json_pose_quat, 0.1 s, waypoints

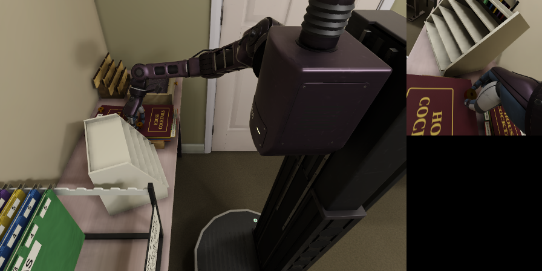R 468 -333 822, -12 1 -99, 60 80 -7, 11, tips 14 23 104, 14 55 106, 5 37 52, -9 36 47, -18 35 43. Base. Camera 269 384 1466, -6 -71 -70, -100 5 3
{"arm": {"position": [0.468, -0.333, 0.822], "rotation": [0.060, -0.316, -0.947, 0.017], "gripper": 0.011, "thumb": [0.014, 0.023, 0.104], "index": [0.014, 0.055, 0.106], "middle": [0.005, 0.037, 0.052], "ring": [-0.009, 0.036, 0.047], "little": [-0.018, 0.035, 0.043]}, "base": [0.000, 0.000, 0.000]}

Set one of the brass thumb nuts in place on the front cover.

{"arm": {"position": [0.468, -0.333, 0.820], "rotation": [0.058, -0.316, -0.947, 0.017], "gripper": 0.000, "thumb": [0.015, 0.040, 0.099], "index": [0.016, 0.037, 0.099], "middle": [0.005, 0.038, 0.052], "ring": [-0.009, 0.036, 0.046], "little": [-0.018, 0.034, 0.044]}, "base": [0.000, 0.000, 0.001]}
